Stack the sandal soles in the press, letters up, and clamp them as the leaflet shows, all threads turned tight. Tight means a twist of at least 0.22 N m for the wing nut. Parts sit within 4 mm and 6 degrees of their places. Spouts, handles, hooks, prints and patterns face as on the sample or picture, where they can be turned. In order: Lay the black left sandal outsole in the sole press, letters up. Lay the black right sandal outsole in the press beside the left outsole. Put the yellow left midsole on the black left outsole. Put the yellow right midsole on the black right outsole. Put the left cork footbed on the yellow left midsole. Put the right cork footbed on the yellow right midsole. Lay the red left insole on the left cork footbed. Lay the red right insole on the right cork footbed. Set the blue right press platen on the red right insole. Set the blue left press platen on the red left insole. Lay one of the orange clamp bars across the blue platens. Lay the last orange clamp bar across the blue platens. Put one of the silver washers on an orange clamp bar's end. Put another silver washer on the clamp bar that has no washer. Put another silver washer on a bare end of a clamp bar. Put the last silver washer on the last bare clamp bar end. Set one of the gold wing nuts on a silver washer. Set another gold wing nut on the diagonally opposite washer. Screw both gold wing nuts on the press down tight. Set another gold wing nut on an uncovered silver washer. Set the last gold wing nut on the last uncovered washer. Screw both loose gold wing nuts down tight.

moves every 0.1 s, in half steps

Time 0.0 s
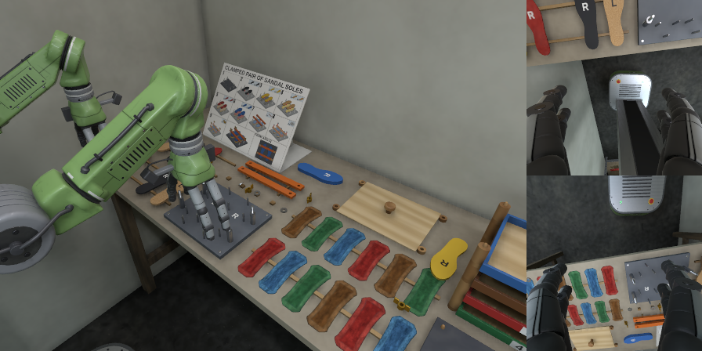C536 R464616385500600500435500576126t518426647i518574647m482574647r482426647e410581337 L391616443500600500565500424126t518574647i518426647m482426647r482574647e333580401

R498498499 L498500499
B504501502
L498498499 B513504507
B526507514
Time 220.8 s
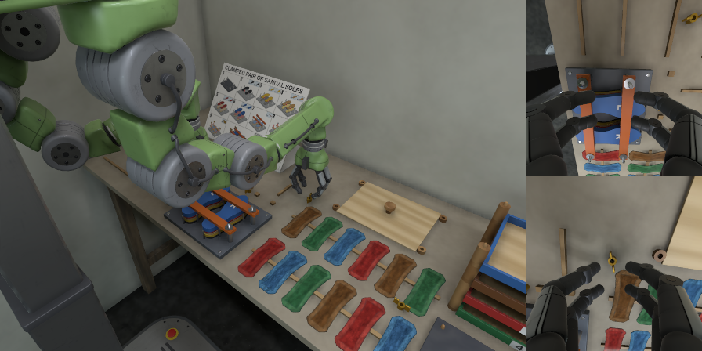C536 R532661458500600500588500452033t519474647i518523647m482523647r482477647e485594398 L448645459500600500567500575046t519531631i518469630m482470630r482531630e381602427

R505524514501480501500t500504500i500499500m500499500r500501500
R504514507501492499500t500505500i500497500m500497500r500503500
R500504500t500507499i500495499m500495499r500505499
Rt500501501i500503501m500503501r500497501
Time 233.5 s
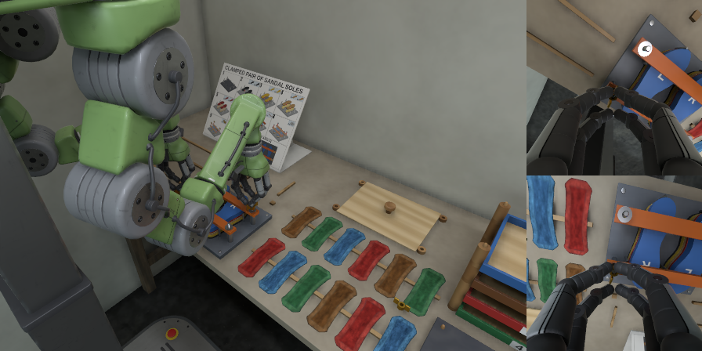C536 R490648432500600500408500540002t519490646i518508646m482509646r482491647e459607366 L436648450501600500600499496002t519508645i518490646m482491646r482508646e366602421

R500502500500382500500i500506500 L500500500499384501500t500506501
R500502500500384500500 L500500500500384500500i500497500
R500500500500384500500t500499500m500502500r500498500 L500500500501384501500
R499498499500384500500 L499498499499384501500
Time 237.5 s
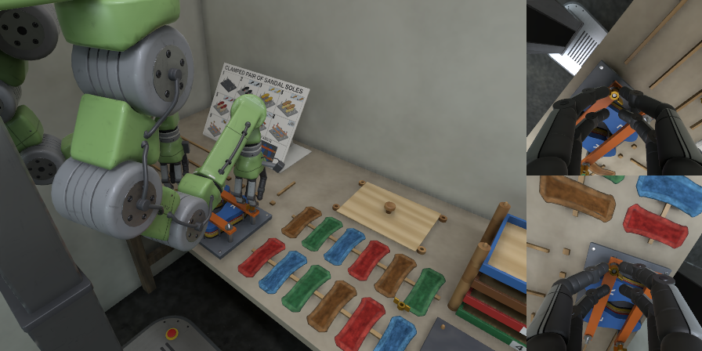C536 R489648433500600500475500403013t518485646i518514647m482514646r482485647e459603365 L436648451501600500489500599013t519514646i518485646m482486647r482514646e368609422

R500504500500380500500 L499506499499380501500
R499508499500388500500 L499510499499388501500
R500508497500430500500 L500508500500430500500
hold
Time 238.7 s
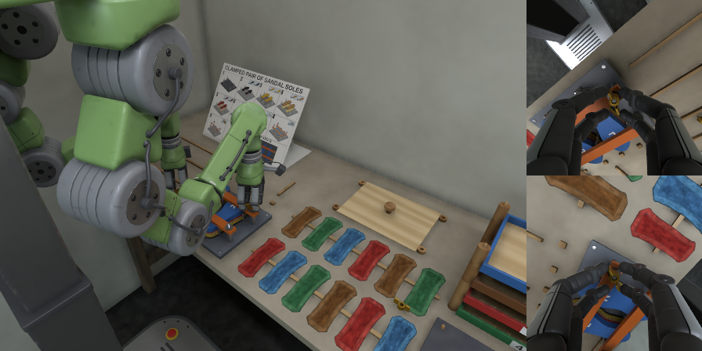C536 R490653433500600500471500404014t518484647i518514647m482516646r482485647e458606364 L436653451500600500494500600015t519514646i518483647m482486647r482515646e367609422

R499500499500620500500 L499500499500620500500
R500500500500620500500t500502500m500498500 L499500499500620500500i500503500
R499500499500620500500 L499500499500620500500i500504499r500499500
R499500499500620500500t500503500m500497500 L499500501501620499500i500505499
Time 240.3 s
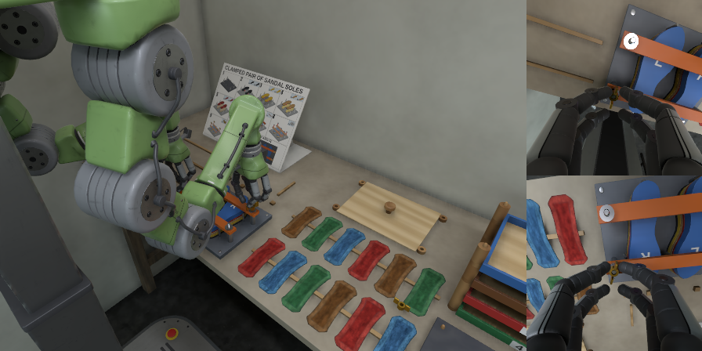C536 R489648433500600500423500564010t519488646i518514647m482513646r482485647e459610366 L436648451500600500594500467009t519514646i518489646m482486647r482514647e366602421

R500498500500382500500 L500500500500382500500r500501500
R500500500500380500500 L500500500500380500500
R499500499500380500500 L499500499500380500500
R500500497500380500500 L499500499499380501500i500499500
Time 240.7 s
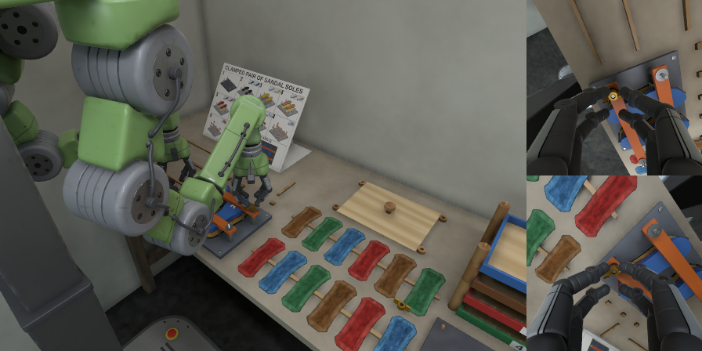C536 R490648433500600500402500481012t518486646i518514647m482514646r482485647e459607365 L436648451501600500585499553012t519514646i518486646m482486647r482515647e367606422

R500498497500380500500 L499500499499380501500
R499498499500380500500 L500500497500380500500
R499500499500382500500 L500500497500382500500e501506501
R499500499500380500500 L500500500500382500500
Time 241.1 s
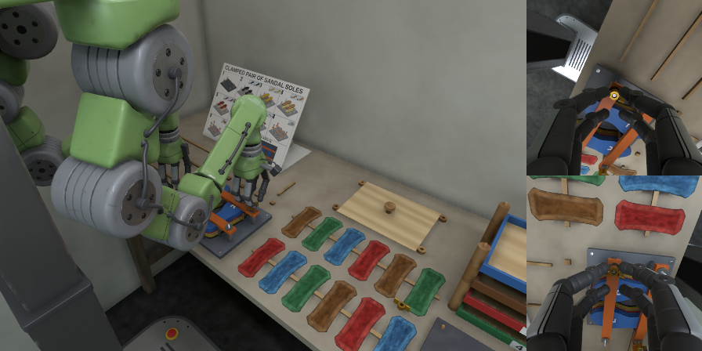C536 R490648432500600500454500411012t518486646i518514647m482514646r482485647e458602364 L436648450501600500512500599013t519514646i518486646m482486647r482515647e368609422

R500500500500380500500 L499500501499380501500
R499506499500380500500e496470493 L499506499500380500500
R499512499500398500500 L500512497500396500500
R499520499501480499500 L499520499500480500500
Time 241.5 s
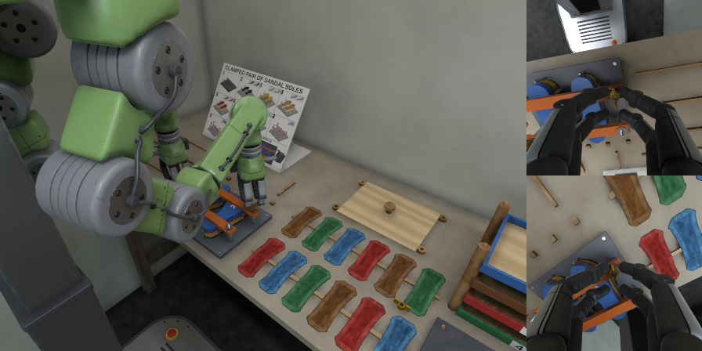C536 R489650432500600499536499407012t518486646i518514647m482514646r482485647e458597363 L436650450500600500433500574013t519514646i518486646m482486647r482515647e369612422

R500524500501568499500 L500526500500568500500
R500518500500612500500 L500518500500612500500
R500506500500620500500 L499506499500620500500
R499500499501620499500 L499500499500620500500r500498500
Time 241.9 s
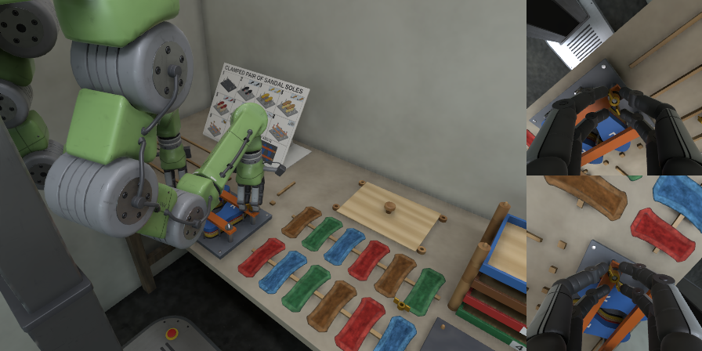C536 R490653433500600499471499404013t518485646i518514647m482516647r482485647e458601364 L436653451500600500494500600015t519514646i518484647m482486647r482516647e368611422

R499500499501622499500m500498500 L499500499500620500500
R499500499500622500500t500501500 L499500499501620499500i500503499
R499500499500620500500 L499500501501620499500r500498499
R499500499500620500500m500497500 L499500501500620500500i500504499
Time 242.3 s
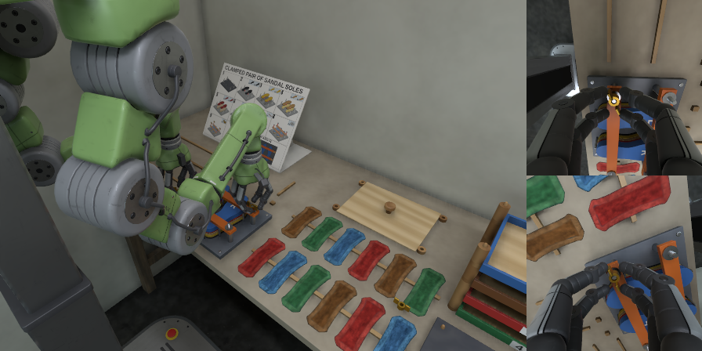C536 R490653432500600500407500464014t518484647i518514647m482516647r482485647e458605364 L436653450500600500574500567015t519514646i518483647m482486647r482515647e367608422

R499500499500620500500t500502500 L500500500500620500500i500505499r500498499
R500500500500618500500 L500500500500620500500
R500500500500618500500t500503499m500497499 L500498500501620499500i500505499
R500500500500620500500 L500498500500620497500i500505499
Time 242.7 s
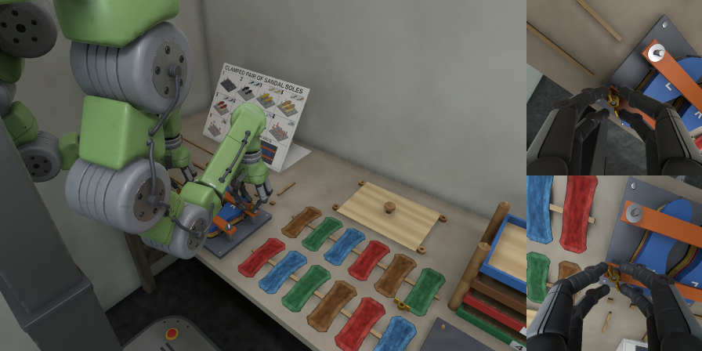C536 R490653433501600500413501549014t518484647i518514647m482515647r482485647e459609364 L436653451500600500599500484014t519514646i518484647m482486647r482514646e366605421

R499500499500616500500 L499500499499614499500i500505499r500499500
R499500499500592500500t501503499 L499500499500592500500i500505499
R499500499500564500500m500498499 L500500497500564500500
R500500500500532500500 L500500497500532500500r500499500
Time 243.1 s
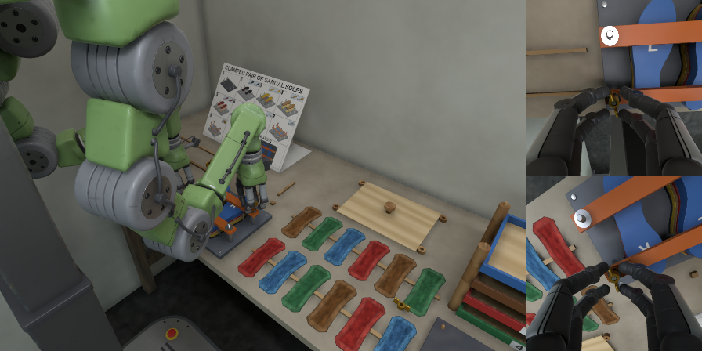C536 R490654433500600499465501594013t519486647i518514647m482514647r482485647e459611365 L436653451500600500566500425013t519514646i518486647m482486647r482514647e366603421

R500500500501510501500m500498499 L500500500500510500500
Lr500501500
R499498499t499502499m500499499
hold
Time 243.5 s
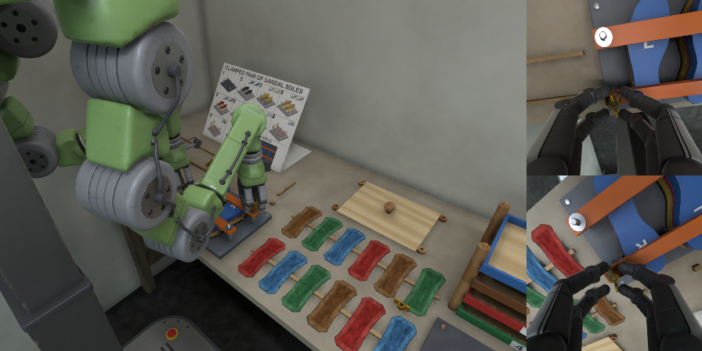C536 R490653433500600500469500595013t519486647i518514647m482514646r482485647e459611365 L436653451500600500563500422012t519514646i518486647m482486647r482515647e366602421

Li500503498
R499490499500488500500 L500488497500488500500
R499470499500468500500 L500470497500468500500
R500466500500438500500 L500468497500438500500i500502499
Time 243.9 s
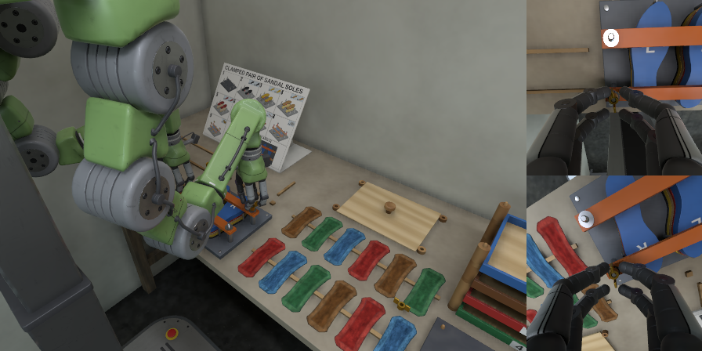C536 R489649433500600500453500588011t518487646i518514647m482513646r482485647e459610365 L436650451500600500575500434010t519514646i518488645m482486647r482515647e366602421

R500482500500406500500t500500501m500501501 L499482499500406500500i500501500
R500496497500388500500t500499501 L499496499500388500500i500498501
R500500497500382500500t500498501 L500500500500382500500i500497501
R500500500500380500500t500499500 L499500499500380500500
